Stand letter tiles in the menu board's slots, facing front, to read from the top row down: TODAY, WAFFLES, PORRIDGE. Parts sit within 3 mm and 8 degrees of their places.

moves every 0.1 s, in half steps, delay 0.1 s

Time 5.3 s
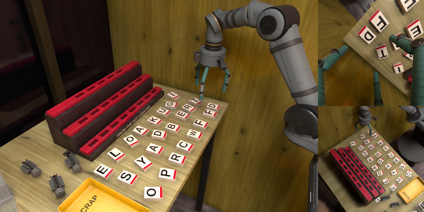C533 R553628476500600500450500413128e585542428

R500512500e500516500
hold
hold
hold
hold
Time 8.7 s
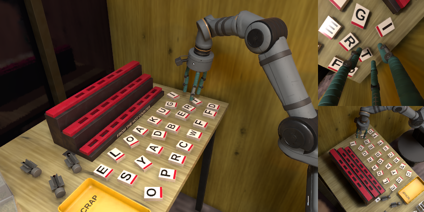C533 R537631481490599512423484562055e576549422

R502504504498528503500
R502502501499520502500
R502500501499510502500
hold
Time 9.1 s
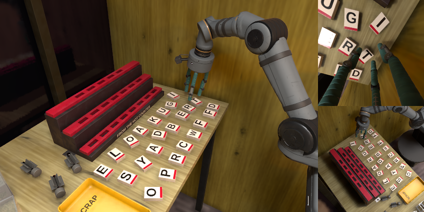C533 R537631481489599513438483577055e576550422

hold
hold
R500512500503500499500
R502524501
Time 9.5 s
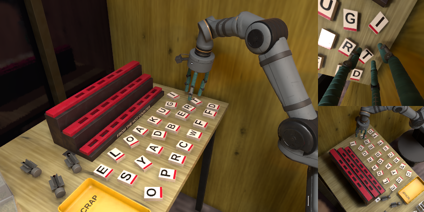C533 R537631481489599513439483578055e576550422

R503526499
R502522501
R500518500
R500514500
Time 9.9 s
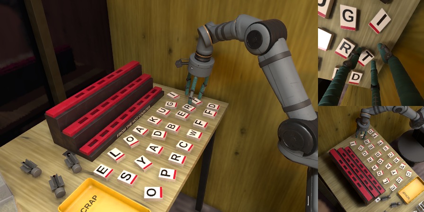C533 R538637481489598514439482578055e575550422

R500508500
hold
hold
R502504501501500498487
hold
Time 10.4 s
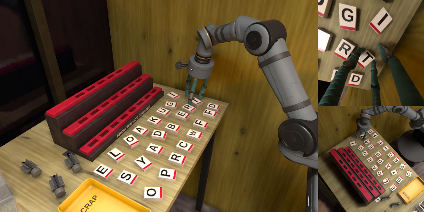C533 R538638481489598514439482578055e575551422

hold
R502504504
hold
hold
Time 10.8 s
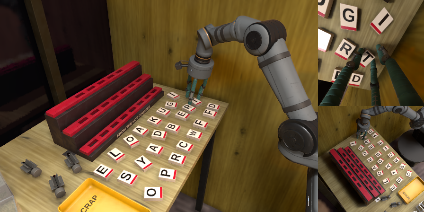C533 R538638481489598514439482578044e575551422

R499494502506500502500
R496474500515498507500
R480450487523496512500
R456432476527496513500
